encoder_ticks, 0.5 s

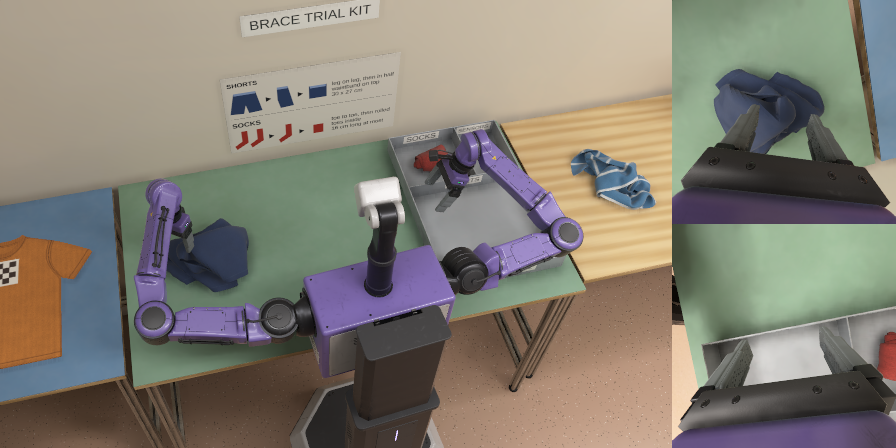R joints 153 93 47 122 82 113 -86, 383 -306 181, 4 42 -91, 100 -9 0, 94. L joints 109 82 86 101 -36 -131 28, 452 443 157, 0 0 -100, 65 76 0, 67. Torso joints 645. Base. Camera -767 381 1770, 57 -19 -80, -30 -95 1
3792,3102,2587,3437,2979,3339,1064,94,3288,2976,3028,3200,1634,556,2364,67,645,0,0,2048

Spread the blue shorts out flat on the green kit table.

3792,3102,2587,3437,2979,3339,1064,94,3257,2990,3011,3220,1572,630,2318,67,645,0,0,2048
